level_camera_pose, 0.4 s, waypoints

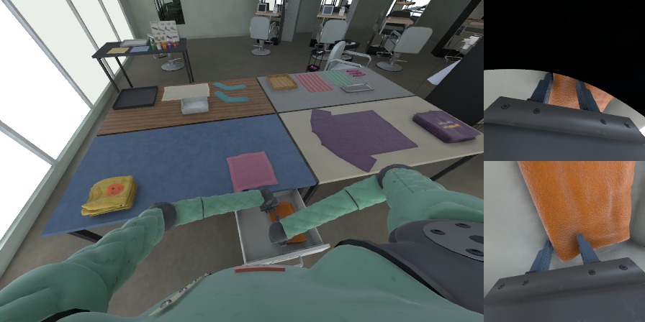R 224 987 235, 27 96 6, 94 -28 20, 48. L 180 987 414, 27 96 5, 94 -27 20, 48. Base. Head -12 50. Camera 1671, 0 77 64, 100 0 0
R556747309527596506594472520048 L545747353527596505594473520048 B500500500 E500500

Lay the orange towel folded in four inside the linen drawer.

R556747309527596506594472520042 L545747353527596506594473520041
